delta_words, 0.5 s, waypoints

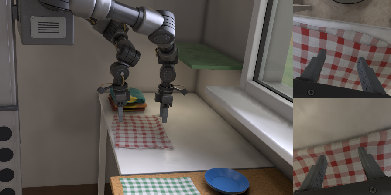R 121 579 1429, 0 100 0, 12 0 -99, 56. L -71 579 1406, 8 100 1, -12 0 99, 56. Base. Camera 1386, 3 32 95, 100 -8 0

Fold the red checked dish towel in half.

R left 11 down 51 near 2 tipaway 0 L left 3 down 50 near 1 tipaway 0 B500500500
